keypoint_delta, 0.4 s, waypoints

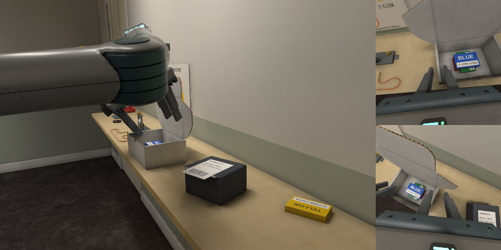R -55 162 896, 29 89 36, 70 5 -71, 36. L -207 254 1078, 52 81 27, 45 0 -89, 33. Base. Camera 336, -1 21 98, 100 4 0

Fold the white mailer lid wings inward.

R596501412478490518493493537 L503514500485501528515501470 B500500500
